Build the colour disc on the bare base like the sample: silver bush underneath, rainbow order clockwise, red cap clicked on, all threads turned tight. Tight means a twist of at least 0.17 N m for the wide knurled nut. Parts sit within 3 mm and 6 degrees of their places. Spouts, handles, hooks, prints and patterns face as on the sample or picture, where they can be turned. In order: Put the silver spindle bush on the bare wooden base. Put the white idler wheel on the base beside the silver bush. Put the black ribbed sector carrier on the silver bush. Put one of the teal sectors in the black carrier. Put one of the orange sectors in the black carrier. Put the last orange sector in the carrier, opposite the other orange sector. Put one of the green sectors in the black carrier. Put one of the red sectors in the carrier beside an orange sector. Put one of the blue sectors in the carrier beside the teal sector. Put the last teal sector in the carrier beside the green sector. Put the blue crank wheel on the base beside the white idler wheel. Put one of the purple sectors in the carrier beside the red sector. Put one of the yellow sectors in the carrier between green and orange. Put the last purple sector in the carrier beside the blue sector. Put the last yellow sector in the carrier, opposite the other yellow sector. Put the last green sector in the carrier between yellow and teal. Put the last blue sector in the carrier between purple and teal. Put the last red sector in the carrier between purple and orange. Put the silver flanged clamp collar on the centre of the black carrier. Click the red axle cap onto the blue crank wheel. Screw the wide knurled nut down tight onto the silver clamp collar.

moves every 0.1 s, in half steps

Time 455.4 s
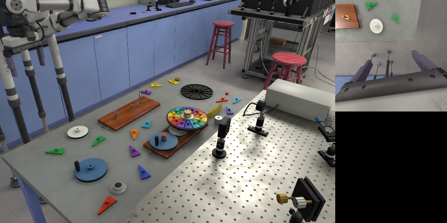C531 R371600477500600499457499410110e422555552

hold
B501501500
B503504500
B506509500
B509514500
B512518500
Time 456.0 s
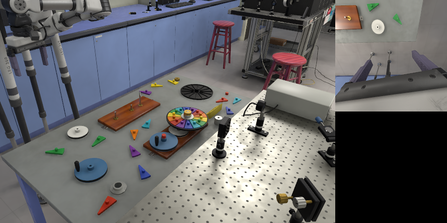C531 R375600479500600500457499410110e425555554

B515521500
B517525500
B520529500
B522532500
B524535500
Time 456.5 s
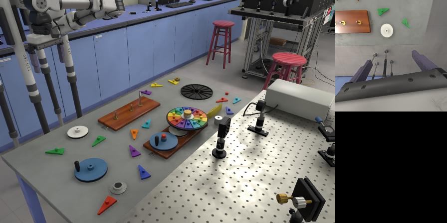C531 R389600488500600499457499410110e440555562

B525538500
B527540500
B529542500
B530543500
B530544500
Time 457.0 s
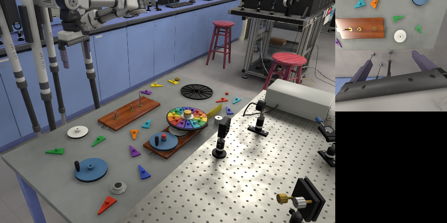C531 R412600501500600500457499410110e463555575

B530545500
B530545500
B530544500
B530543500
B529542500
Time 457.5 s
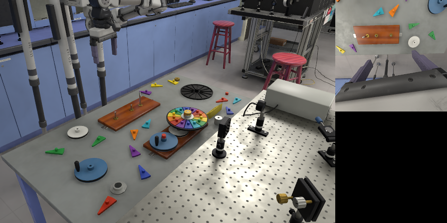C531 R437600515500600499457499410110e487555590

B528541501
B527539501
B525537500
B523534500
B520530500
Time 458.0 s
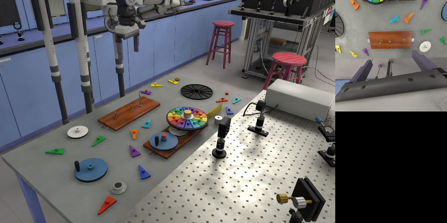C531 R459600527500600499457499410110e509555602

B518526500
B516523500
B513519500
B510515500
B507511500
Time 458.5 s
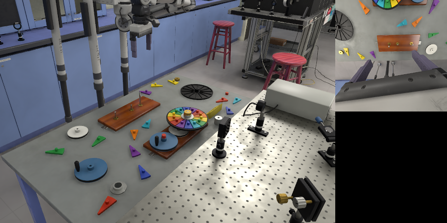C531 R471600534500600499457499410110e521555609

B505506500
hold
hold
hold
hold
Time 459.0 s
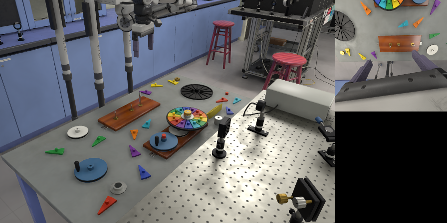C531 R472600535500600500457499410110e523555610

hold
hold
hold
R515510496500500500460
R535524490500500500460
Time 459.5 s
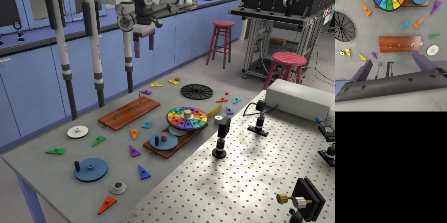C531 R475601535500600500457499410110e523556610

R563542483500500500460
R581556477
R591564474500500500460e517540515
R596566473500500500471e514540512
R599566473e512538509
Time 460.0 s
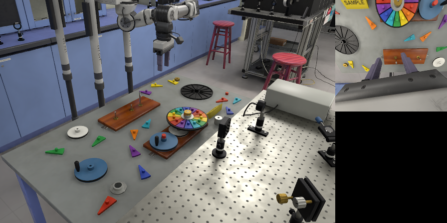C531 R497617528499600500457500410054e527566613

R599566473e510540503
R599566473e507538499
R597566472e505538493
R597566472e503540488
R597566472e500538480
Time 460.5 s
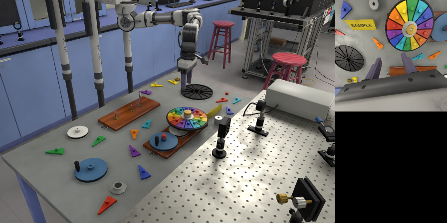C531 R521632522499600500457499410054e529577612

R597566472e496538472
R597566472e494540469
R597566472e490538465
R596566470
R592566471
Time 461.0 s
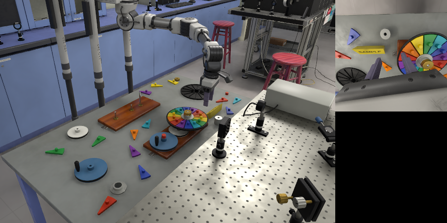C531 R550652514499600500457499410054e527587603

R584564474
R559552481
R531540488500500497500
R511522494
R503506498
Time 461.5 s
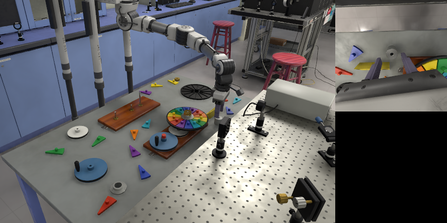C531 R561663511500600500457500410054e521595592

hold
hold
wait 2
R502512496
R502524493
R501532494498500501500
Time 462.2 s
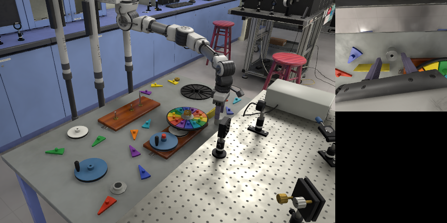C531 R561665510500600500457500410054e520596591

R500532497
R502526499
R499518498
R500510500
hold
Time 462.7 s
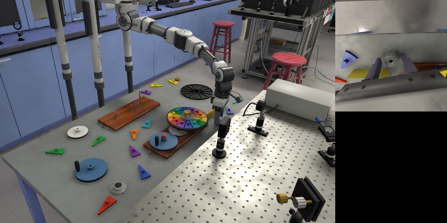C531 R561671510500600499457499410054e519600590

hold
R500498500500500500477
hold
hold
hold
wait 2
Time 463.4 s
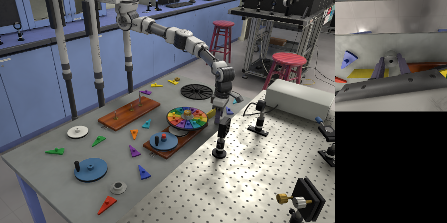C531 R561671510500600499457499410034e519600590

R500500500500500500495
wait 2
R497480500
R493456501
R478426507e523460535
R457410516e531452549
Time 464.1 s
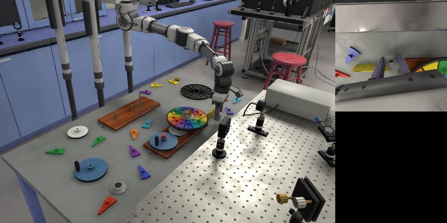C531 R559663510500600499457499410034e522595593

R429416526e533452568
R406434533e531462565
R392456537e524474563
R386468539e518482555
R381482540e513492546
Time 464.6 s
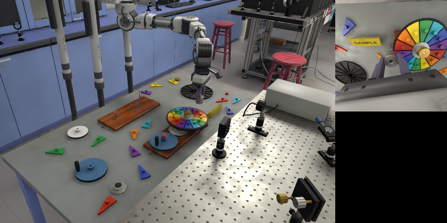C531 R535647519500600499457499410034e529586610

R381488540e510494538
R381492540e507492528
R380492541e504492518
R379492540e502494509
R380490538e501498502
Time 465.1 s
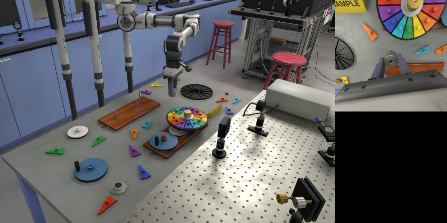C531 R503645529500600499457500410034e531584616

R380490538e499496493
R379494540e496494482
R384500540e492500471
R393502536e491500469
R419508526
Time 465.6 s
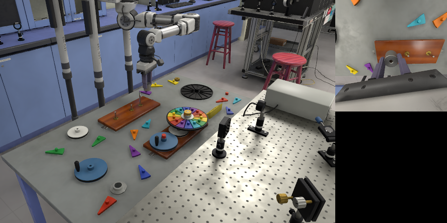C531 R473643539500600499457500410034e529583611

R448512518
R478506507
R492504503
hold
hold
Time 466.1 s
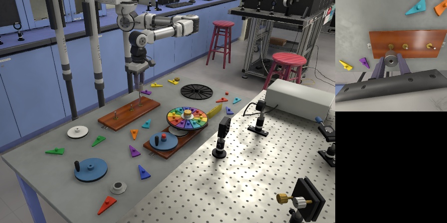C531 R466645542500600500457500410034e528584608

R502508499
R502516499
R500520500
R500524500
R500536500
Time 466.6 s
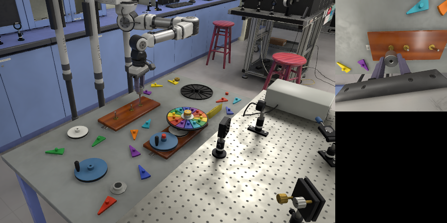C531 R466651542500600500457500410034e528587608

R500548500
R500554500
R500554500e499522498
R500546500
R500534500
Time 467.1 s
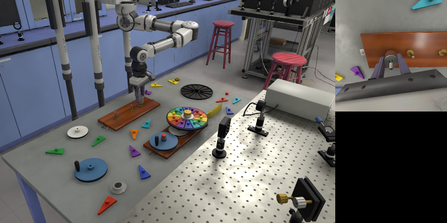C531 R466664542500600500457500410034e528593607

R500522500
R500512500
R500506500
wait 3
R500500500500500500510
hold
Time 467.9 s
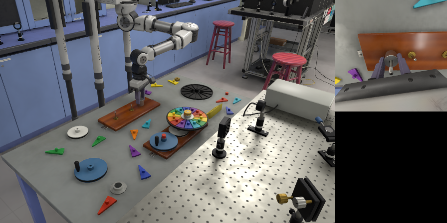C531 R466667542500600500457500410034e528595607

hold
hold
hold
hold
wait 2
R500478500
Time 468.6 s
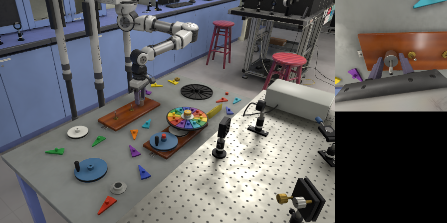C531 R466667542500600500457500410044e528595607

R500454500500500500497
R500430500e503458500
R499416498
R484432487
R467460468
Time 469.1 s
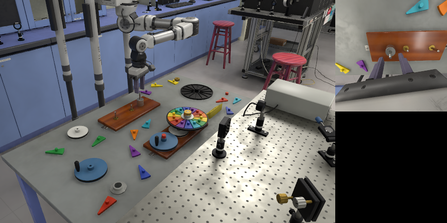C531 R465650541500600500457500410041e528587606

R441494445
R422512427e451508396
R411522420e438508389
R410524418e429510393
R409526417
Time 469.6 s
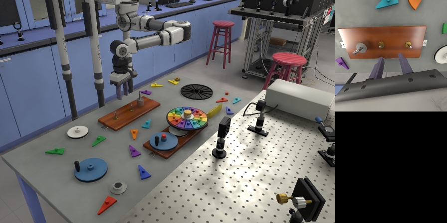C531 R448651524500600500457500410041e514588581

R410524415
R410524415e412514417
R410524415e402512422
R410524415e399514430
R412528417e395516438
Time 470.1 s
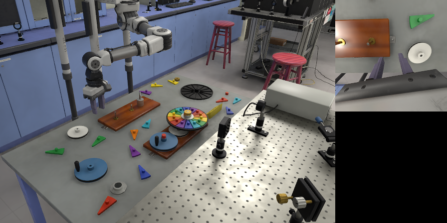C531 R421658500499600501457500410041e490593559

R413526418e391514446
R421526425e394514456
R442530446
R470532468
R490520485
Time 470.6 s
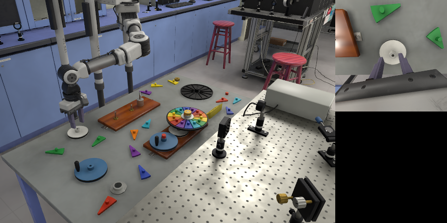C531 R404665484499600501457500410041e467597548

hold
hold
hold
R498510501
R497520502
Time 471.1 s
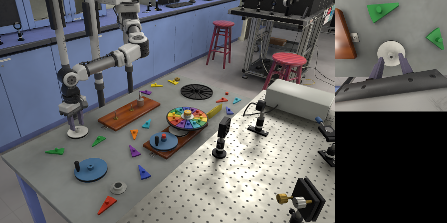C531 R403666483499600500457499410041e466598548

R497524502
R500522500
R500518500
R500514500
hold
